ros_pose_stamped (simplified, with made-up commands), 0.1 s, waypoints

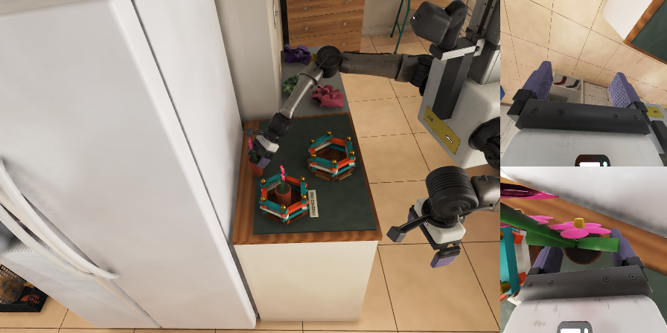R 753 -154 94, 67 23 -71, 32 -95 0, 78. L 429 475 347, 0 0 -100, 0 -100 0, 94. Base. Camera 778 807 1036, 1 -70 -71, -98 15 -15
right_pose: {position: {x: 0.7533, y: -0.1541, z: 0.0941}, orientation: {x: -0.911, y: -0.152, z: -0.379, w: 0.063}}
right_gripper: {position: 0.0783}
left_pose: {position: {x: 0.4289, y: 0.4751, z: 0.3473}, orientation: {x: -1.000, y: 0.000, z: 0.000, w: 0.000}}
left_gripper: {position: 0.0940}
base: {forward: 0.0000, left: 0.0000, turn_left: 0.000}

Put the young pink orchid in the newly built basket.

right_pose: {position: {x: 0.7552, y: -0.1544, z: 0.0924}, orientation: {x: -0.911, y: -0.152, z: -0.377, w: 0.063}}
base: {forward: -0.0002, left: -0.0003, turn_left: 0.000}
